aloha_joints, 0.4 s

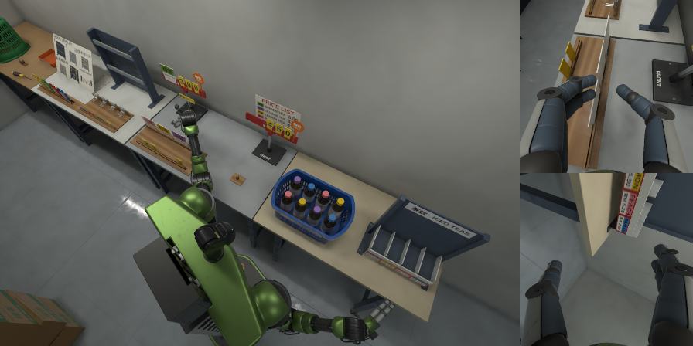R joints 50 7 134 6 -109 -48, 465 -536 109, 90 -20 -39, 43 30 85, 126, tips 0 -75 146, 12 74 147, -12 74 147. L joints 65 45 91 -3 -80 119, 303 902 205, -36 65 -67, 91 42 -8, 29, tips 0 24 145, 12 -22 146, -12 -22 146. Torso joints 366. Base. Camera 4 -285 1442, 32 41 -86, 78 -62 -1
[1.132, 0.787, 1.585, -0.046, -1.397, 2.077, 0.23, 0.000, 0.024, 0.145, 0.012, -0.022, 0.146, -0.012, -0.022, 0.146, 0.867, 0.130, 2.337, 0.099, -1.910, -0.832, 1.00, 0.000, -0.075, 0.146, 0.012, 0.074, 0.147, -0.012, 0.074, 0.147, 0.366, 0.000, 0.000, 0.000]

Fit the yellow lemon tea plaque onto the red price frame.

[1.258, 0.794, 1.405, 0.077, -1.215, 1.969, 0.23, 0.000, 0.023, 0.145, 0.012, -0.022, 0.146, -0.012, -0.022, 0.146, 0.867, 0.131, 2.336, 0.098, -1.910, -0.831, 1.00, 0.000, -0.075, 0.146, 0.012, 0.074, 0.147, -0.012, 0.074, 0.147, 0.366, 0.000, 0.000, 0.000]
